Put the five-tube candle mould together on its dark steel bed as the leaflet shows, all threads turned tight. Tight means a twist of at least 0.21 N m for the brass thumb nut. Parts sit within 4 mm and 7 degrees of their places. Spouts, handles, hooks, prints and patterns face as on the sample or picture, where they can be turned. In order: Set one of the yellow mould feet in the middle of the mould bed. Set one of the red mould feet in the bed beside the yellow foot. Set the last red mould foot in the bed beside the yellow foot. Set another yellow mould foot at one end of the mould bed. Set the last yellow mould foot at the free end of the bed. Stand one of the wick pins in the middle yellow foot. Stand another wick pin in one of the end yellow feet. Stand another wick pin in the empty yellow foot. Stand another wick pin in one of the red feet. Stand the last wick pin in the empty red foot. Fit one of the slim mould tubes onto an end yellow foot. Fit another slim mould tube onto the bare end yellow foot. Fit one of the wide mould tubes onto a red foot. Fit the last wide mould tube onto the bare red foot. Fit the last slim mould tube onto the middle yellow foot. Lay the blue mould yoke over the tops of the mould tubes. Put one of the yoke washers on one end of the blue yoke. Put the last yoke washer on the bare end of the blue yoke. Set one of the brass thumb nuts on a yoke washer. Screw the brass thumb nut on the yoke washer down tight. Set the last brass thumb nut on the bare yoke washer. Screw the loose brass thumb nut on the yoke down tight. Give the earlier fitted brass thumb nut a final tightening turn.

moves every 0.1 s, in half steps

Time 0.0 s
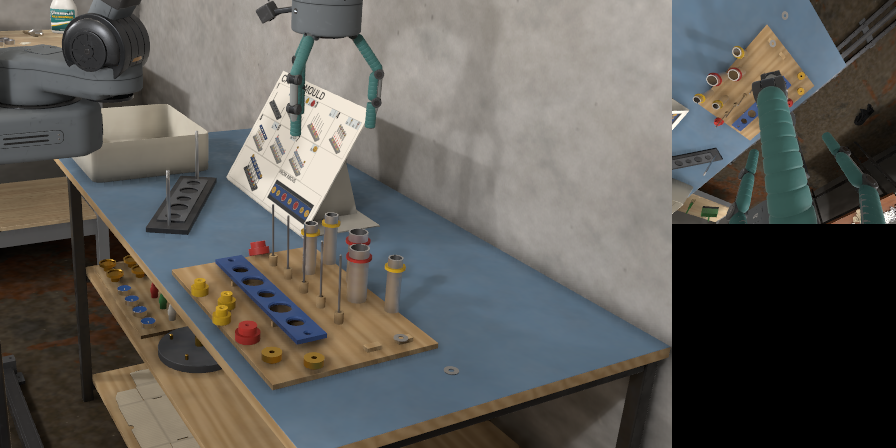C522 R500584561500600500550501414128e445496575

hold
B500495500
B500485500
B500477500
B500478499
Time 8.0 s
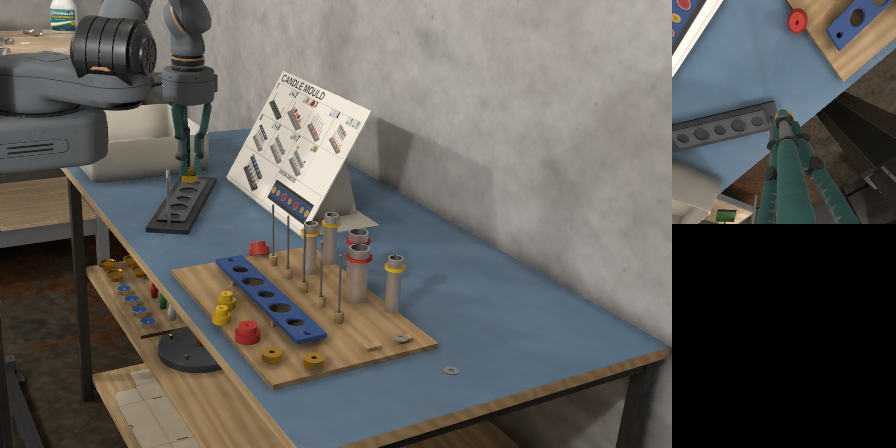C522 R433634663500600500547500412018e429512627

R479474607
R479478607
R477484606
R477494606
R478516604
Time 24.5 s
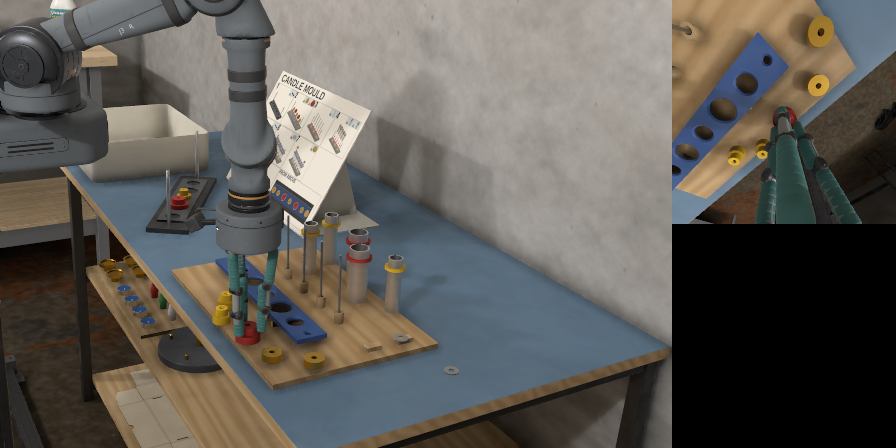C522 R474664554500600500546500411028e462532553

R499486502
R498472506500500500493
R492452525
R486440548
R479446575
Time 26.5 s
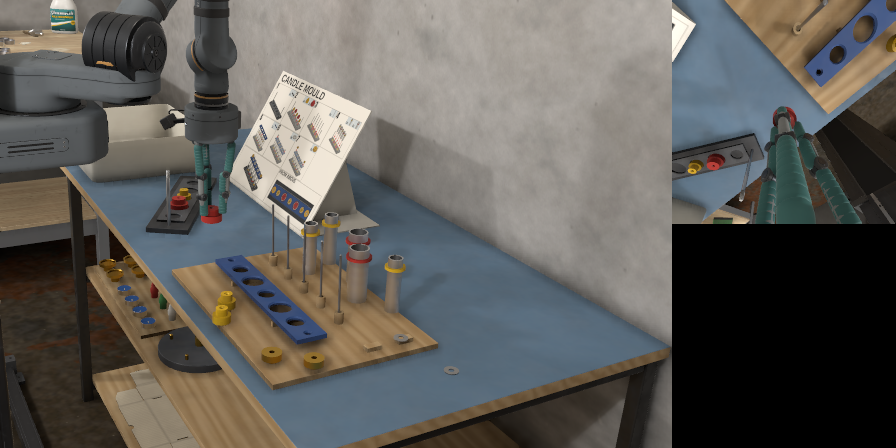C522 R446649645500600499546500411028e444516637

R468500609
R468500609
R466500609e458514549
R466500609
R470498608e458544486
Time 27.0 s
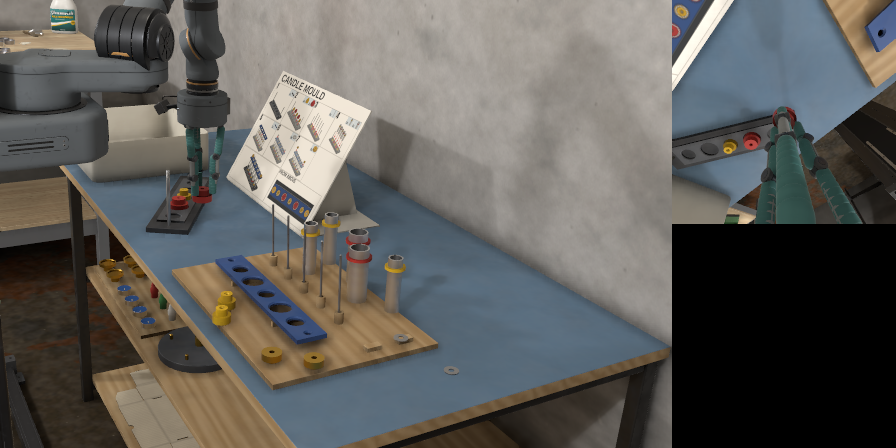C522 R438649671499600499546499411028e434518658

R467500611
R464502608e474566496
R467504613
R466508609e479574531
R468516608
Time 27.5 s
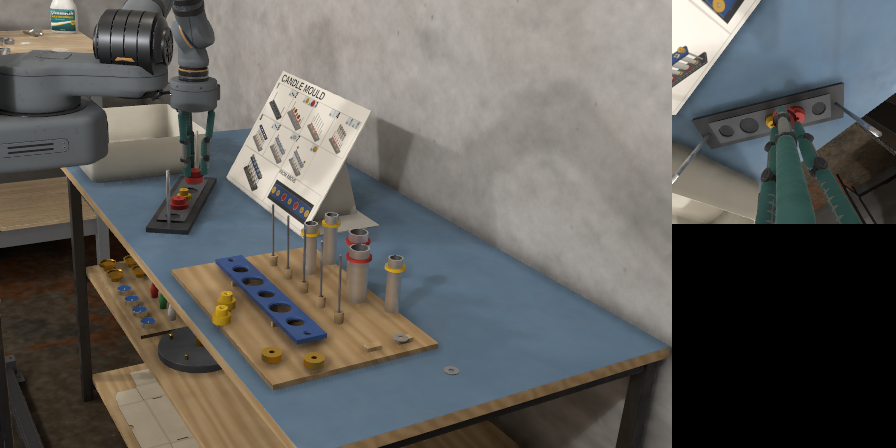C522 R428650704500600499546499411028e427535662

R472526598
R478532585
R486534556
R494530525
R499516508
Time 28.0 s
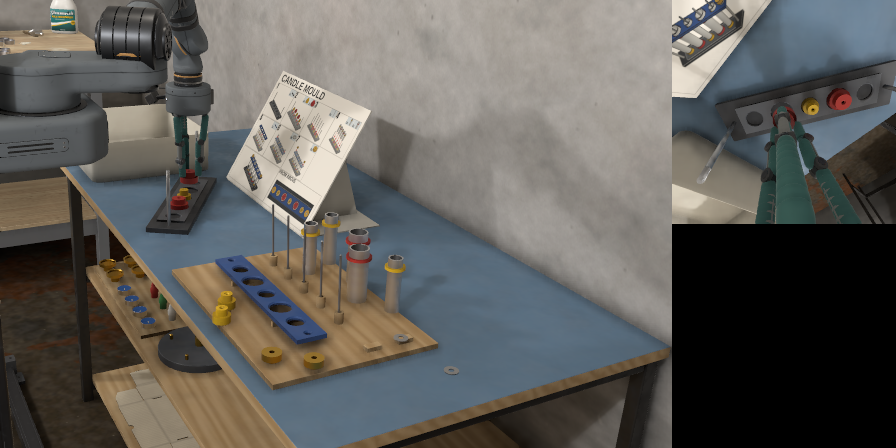C522 R423657722500600499546499411028e423548676

hold
hold
hold
R500510500
R500518500
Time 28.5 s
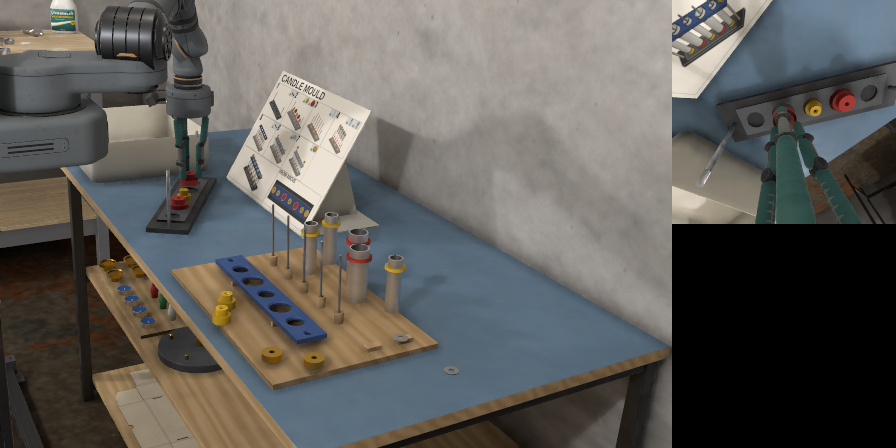C522 R423658723500600500546500411028e423549676

R499520502502500501500
R499518502
R498516499
R498512499
R499508502
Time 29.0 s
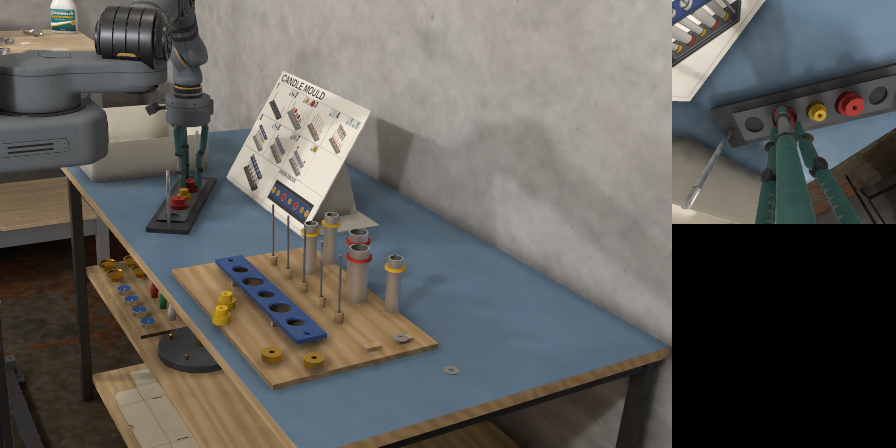C522 R422664723499600500546501411028e423552676

hold
hold
R500502500500500500511
hold
hold
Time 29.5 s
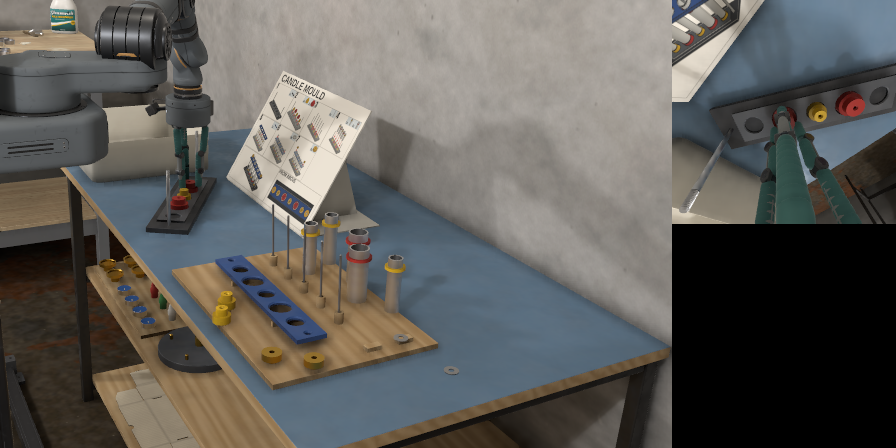C522 R422664723499600500546500411032e423552677

hold
hold
hold
hold
R500498500
R500492500
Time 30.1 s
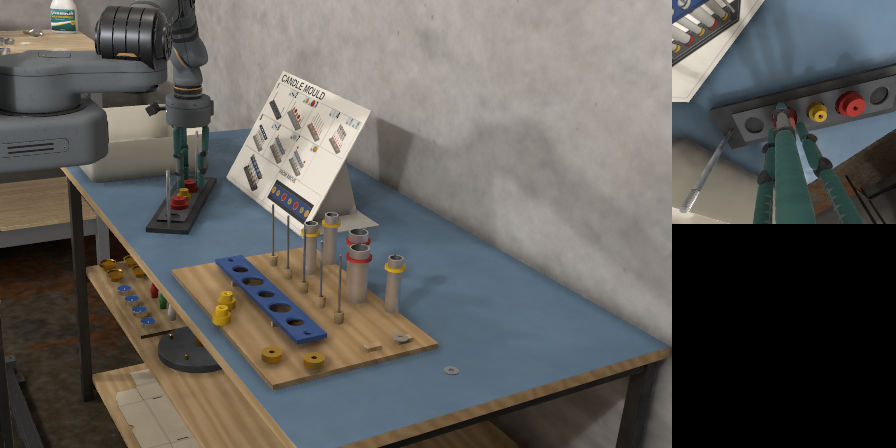C522 R422664723499600500546500411039e423552677

R500480500
R503470492
R508466477
R514468452
R521474425
